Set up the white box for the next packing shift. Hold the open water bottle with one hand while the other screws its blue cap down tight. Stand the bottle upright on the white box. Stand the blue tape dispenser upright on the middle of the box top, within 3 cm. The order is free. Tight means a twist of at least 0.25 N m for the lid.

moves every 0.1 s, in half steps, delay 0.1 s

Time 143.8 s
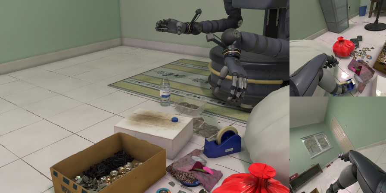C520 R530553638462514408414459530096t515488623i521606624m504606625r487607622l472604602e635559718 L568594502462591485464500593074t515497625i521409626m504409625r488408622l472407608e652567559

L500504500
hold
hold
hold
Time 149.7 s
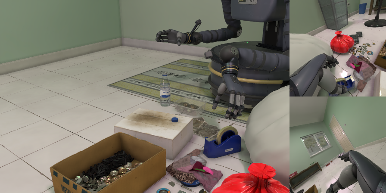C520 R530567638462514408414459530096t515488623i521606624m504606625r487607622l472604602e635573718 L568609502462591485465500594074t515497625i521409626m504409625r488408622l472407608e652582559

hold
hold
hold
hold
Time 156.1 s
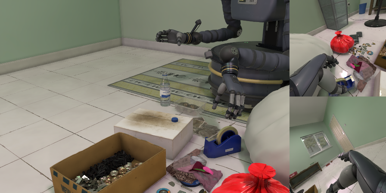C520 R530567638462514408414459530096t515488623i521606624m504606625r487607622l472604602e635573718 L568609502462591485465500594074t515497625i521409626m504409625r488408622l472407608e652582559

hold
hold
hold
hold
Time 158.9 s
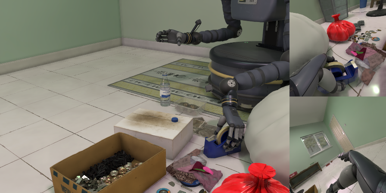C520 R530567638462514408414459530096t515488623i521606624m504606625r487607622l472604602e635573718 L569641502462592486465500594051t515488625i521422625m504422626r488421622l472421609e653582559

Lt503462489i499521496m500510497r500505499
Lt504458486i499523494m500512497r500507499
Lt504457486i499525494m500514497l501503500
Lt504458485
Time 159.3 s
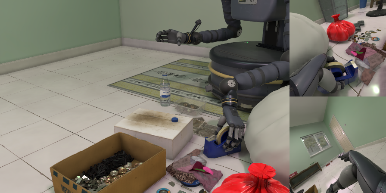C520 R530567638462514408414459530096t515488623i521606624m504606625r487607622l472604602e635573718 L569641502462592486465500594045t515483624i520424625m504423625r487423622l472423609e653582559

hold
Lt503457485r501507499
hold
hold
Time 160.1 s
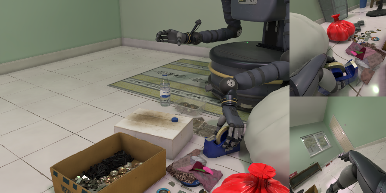C520 R530568638462514408414459530096t515488623i521606624m504606625r487607622l472604602e635573718 L569641503463592486465500594045t516484625i520424625m503424625r487424622l472425609e654582560

L483424502499512502500
L479402506499520502500e519492474
L474394510500528500500e516488464
L464404512500536500500t502456484l499502500e506486461
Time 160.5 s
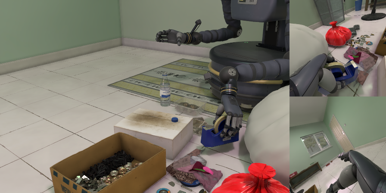C520 R530567638462514408414459530096t515488623i521606624m504606625r487607622l472604602e635573718 L566624504461592490475500597045t516484625i520425625m503424625r487424622l473425609e657580555

L457424514500538500500e495486462
L451444516500538500500e487486466
L444460519502538501500e480484468
L441478522502538501500e476484470
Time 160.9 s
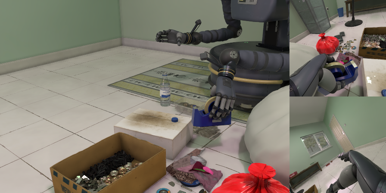C520 R530567638462514408414459530096t515488623i521606624m504606625r487607622l472604602e635573718 L556610508461592501503500600045t516484625i520424625m503424625r487424622l472425609e654578548

L440486520500538500500e473484473
L438494522500538500500t501457484l501503500e468484476
L435494522500538503500e465482477
L435498522500538503500e462480477
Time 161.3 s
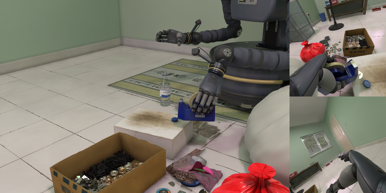C520 R530567638462514408414459530096t515488623i521606624m504606625r487607622l472604602e635574718 L543608513463592513531500595045t516484624i520424625m503424625r487424622l472425609e647574543

L435496522500538500500e456476477
L434496524500538500500e452474479
L434496524499538502500e451472481
L434498524502538501500
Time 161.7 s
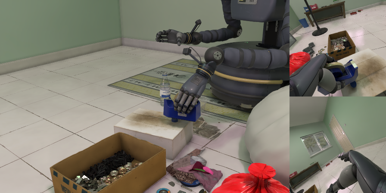C520 R530567638462514408414459530096t515488623i521606624m504606625r487607622l472604602e635573718 L529609519468592523557500582045t516484624i520424625m503424625r487424622l472425609e637569539

L434496524502538501500
L433496525502538501500
L434498524500538500500
L438504522499534502500t500457484i501525493r501507498l500502500
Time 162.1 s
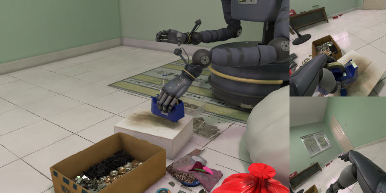C520 R530567638462514408414459530096t515488623i521606624m504606625r487607622l472604602e635573718 L515609524476592532578499562045t516484624i520424625m503424625r487424622l472425609e623561538

L446512518499528502500
L465522515502518501500
L481522508
L493514502
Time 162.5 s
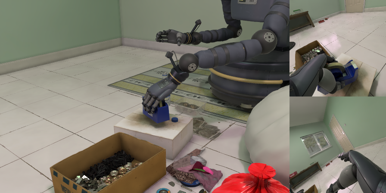C520 R530567638462514408414459530096t515488623i521606624m504606625r487607622l472604602e635573718 L506614528481592536588500547045t514484624i521425625m504424625r488424622l472425609e612556542

hold
hold
hold
hold
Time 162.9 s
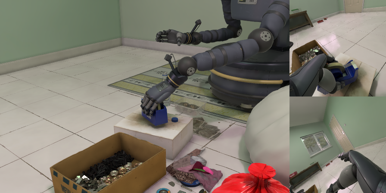C520 R530567638462514408414459530096t515488623i521606624m504606625r487607622l472604602e635573718 L505615529481591536588500548045t514484624i521425625m504424625r488424622l472424609e612556542

hold
L500494497
hold
L497494497
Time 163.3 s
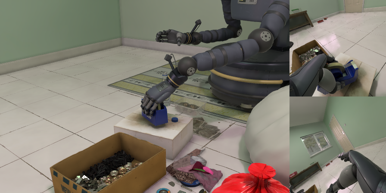C520 R530567638462514408414459530096t515488623i521606624m504606625r487607622l472604602e635573718 L505615528481592536588500548045t514484624i521425625m504424625r488424622l472424609e612556542

Lt503456485i499523494m501512497r500506499
L498494499
hold
hold
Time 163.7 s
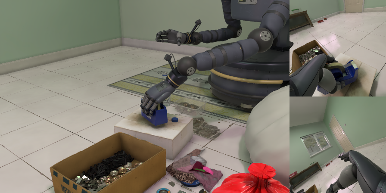C520 R530567638462514408414459530096t515488623i521606624m504606625r487607622l472604602e635573718 L505615528481591536588500548045t514484624i521425625m504424626r487424622l472424609e611556542

hold
hold
hold
hold
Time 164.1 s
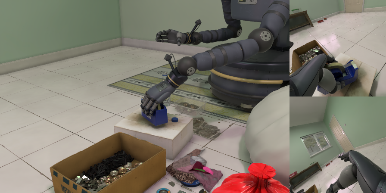C520 R530567638462514408414459530096t515488623i521606624m504606625r487607622l472604602e635573718 L505615528481591536588500548045t514484624i521425625m504424626r487424622l472424609e611556542

hold
hold
hold
hold
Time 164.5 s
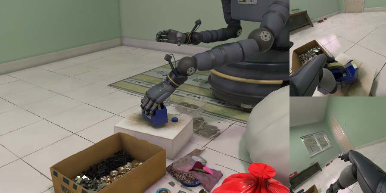C520 R530567638462514408414459530096t515488623i521606624m504606625r487607622l472604602e635573718 L505615528481591536588500548045t514484624i521425625m504424626r487424622l472424609e611556542

hold
hold
hold
hold
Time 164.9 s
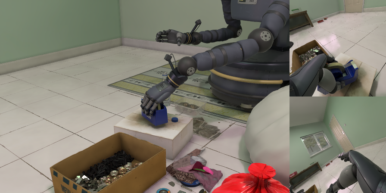C520 R530567638462514408414459530096t515488623i521606624m504606625r487607622l472604602e635573718 L505615528481591536588500548045t514484624i521425625m504424626r487424622l472424609e611556542

hold
hold
hold
hold
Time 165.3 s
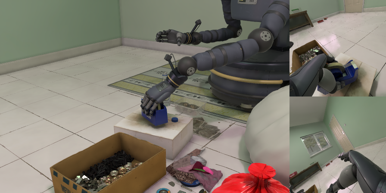C520 R530567638462514408414459530096t515488623i521606624m504606625r487607622l472604602e635573718 L505615528481591536588500548045t514484624i521425625m504424626r487424622l472424609e611556542

Lt504456484i499524493r501507499l499503500
hold
hold
hold
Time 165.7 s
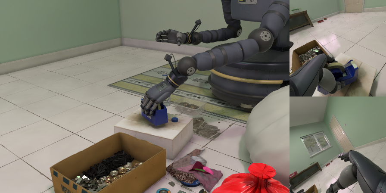C520 R530567638462514408414459530096t515488623i521606624m504606625r487607622l472604602e635573718 L505615528481591536588500548045t515484624i520425625m504424626r487424622l471425609e611556542

hold
hold
hold
hold
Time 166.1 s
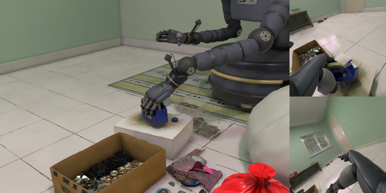C520 R530567638462514408414459530096t515488623i521606624m504606625r487607622l472604602e635573718 L505615528481591536588500548045t515484624i520425625m504424626r487424622l471425609e611556542

hold
hold
hold
hold
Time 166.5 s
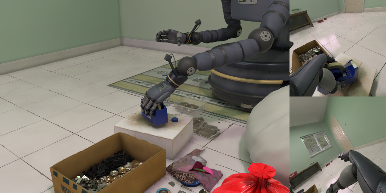C520 R530567638462514408414459530096t515488623i521606624m504606625r487607622l472604602e635573718 L505615528481591536588500548045t515484624i520425625m504424626r487424622l471425609e611556542

hold
hold
hold
hold
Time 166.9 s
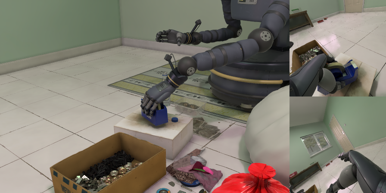C520 R530567638462514408414459530096t515488623i521606624m504606625r487607622l472604602e635573718 L505615528481591536588500548045t515484624i520425625m504424626r487424622l471425609e611556542

hold
hold
hold
hold
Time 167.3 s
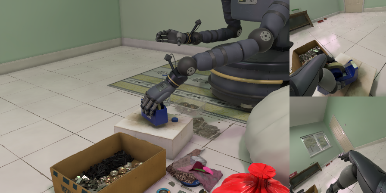C520 R530567638462514408414459530096t515488623i521606624m504606625r487607622l472604602e635573718 L505615528481591536588500548045t515484624i520425625m504424626r487424622l471425609e611556542

Lt502456484i501524493l501503500
hold
hold
hold
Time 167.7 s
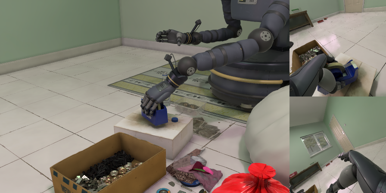C520 R530567638462514408414459530096t515488623i521606624m504606625r487607622l472604602e635573718 L505615528481591536588500548045t515484624i521425625m504424626r488424622l472425609e611556542

hold
hold
hold
hold
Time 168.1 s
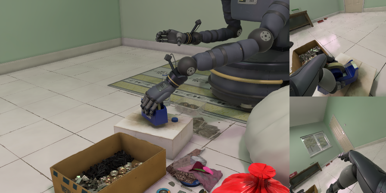C520 R530567638462514408414459530096t515488623i521606624m504606625r487607622l472604602e635573718 L505615528481591536588500548045t515484624i521425625m504424626r488424622l472425609e611556542

hold
hold
hold
hold
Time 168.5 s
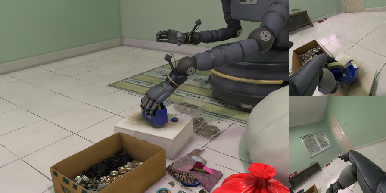C520 R530567638462514408414459530096t515488623i521606624m504606625r487607622l472604602e635573718 L505615528481591536588500548045t515484624i521425625m504424626r488424622l472425609e611556542

hold
hold
hold
hold
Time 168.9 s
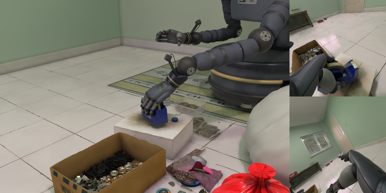C520 R530567638462514408414459530096t515488623i521606624m504606625r487607622l472604602e635573718 L505615528481591536588500548045t515484624i521425625m504424626r488424622l472425609e611556542

hold
hold
hold
hold
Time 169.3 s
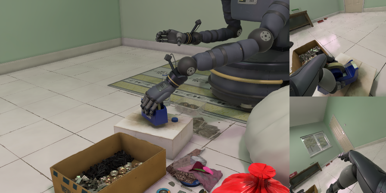C520 R530567638462514408414459530096t515488623i521606624m504606625r487607622l472604602e635573718 L505615528481591536588500548045t515484624i521425625m504424626r488424622l472425609e611556542

hold
hold
hold
Lt503456484m500511497l500503500
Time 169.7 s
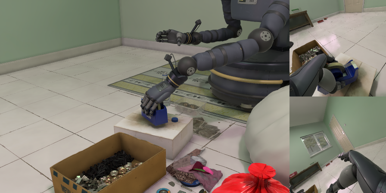C520 R530567638462514408414459530096t515488623i521606624m504606625r487607622l472604602e635573718 L505615528481591536588500548045t515484624i521425625m504424626r488424622l472425609e611556542

hold
hold
hold
hold
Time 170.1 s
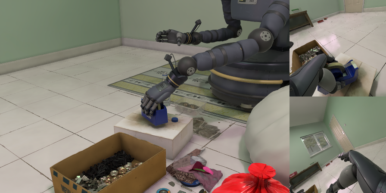C520 R530567638462514408414459530096t515488623i521606624m504606625r487607622l472604602e635573718 L505615528481591536588500548045t515484624i521425625m504424626r488424622l472425609e611556542

hold
hold
hold
hold
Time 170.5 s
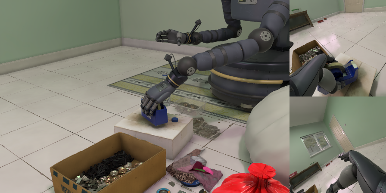C520 R530567638462514408414459530096t515488623i521606624m504606625r487607622l472604602e635573718 L505615528481591536588500548045t515484624i521425625m504424626r488424622l472425609e611556542

hold
hold
hold
hold
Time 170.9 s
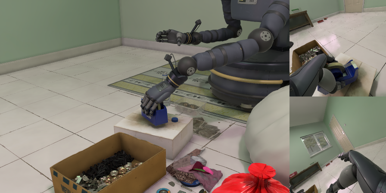C520 R530567638462514408414459530096t515488623i521606624m504606625r487607622l472604602e635573718 L505615528481591536588500548045t515484624i521425625m504424626r488424622l472425609e611556542

hold
hold
hold
hold
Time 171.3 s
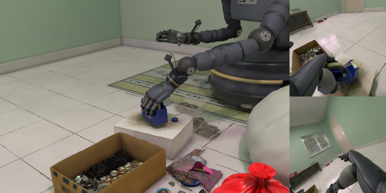C520 R530567638462514408414459530096t515488623i521606624m504606625r487607622l472604602e635573718 L505615528481591536588500548045t515484624i521425625m504424626r488424622l472425609e611556542

hold
hold
hold
hold
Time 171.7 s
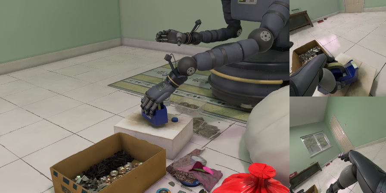C520 R530567638462514408414459530096t515488623i521606624m504606625r487607622l472604602e635573718 L505615528481591536588500548045t515484624i521425625m504424626r488424622l472425609e611556542

hold
hold
hold
hold
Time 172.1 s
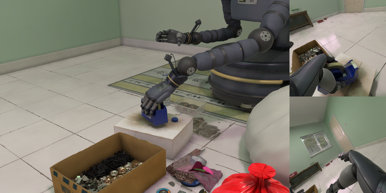C520 R530567638462514408414459530096t515488623i521606624m504606625r487607622l472604602e635573718 L505615528481591536588500548045t515484624i521425625m504424626r488424622l472425609e611556542

hold
hold
hold
hold
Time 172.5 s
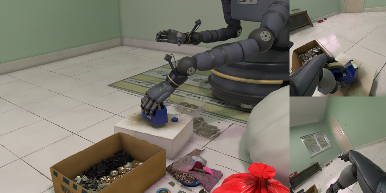C520 R530567638462514408414459530096t515488623i521606624m504606625r487607622l472604602e635573718 L505615528481591536588500548045t515484624i521425625m504424626r488424622l472425609e611556542

hold
hold
hold
hold
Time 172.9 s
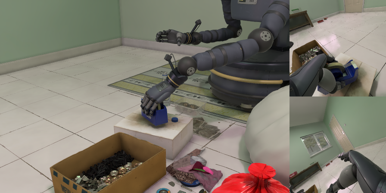C520 R530567638462514408414459530096t515488623i521606624m504606625r487607622l472604602e635573718 L505615528481591536588500548045t515484624i521425625m504424626r488424622l472425609e611556542

hold
hold
Lt504456484i499524493m501511497r500507498
hold
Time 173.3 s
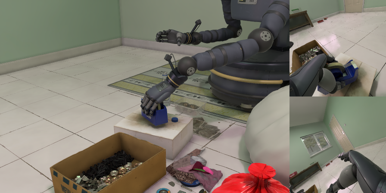C520 R530567638462514408414459530096t515488623i521606624m504606625r487607622l472604602e635573718 L505615528481591536588500548045t515484624i521425625m504424626r488424622l472425609e611556542

hold
hold
hold
hold
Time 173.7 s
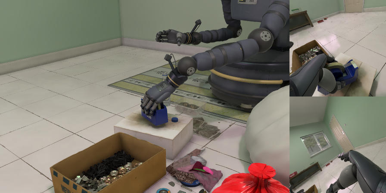C520 R530567638462514408414459530096t515488623i521606624m504606625r487607622l472604602e635573718 L505615528481591536588500548045t516484624i521425625m504424625r487424622l472425609e611556542

hold
hold
hold
hold
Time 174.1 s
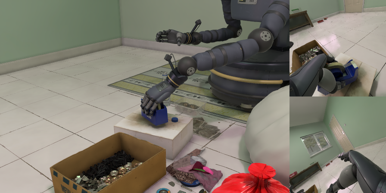C520 R530567638462514408414459530096t515488623i521606624m504606625r487607622l472604602e635573718 L505615528481591536588500548045t516484624i521425625m504424625r487424622l472425609e611556542

hold
hold
hold
hold
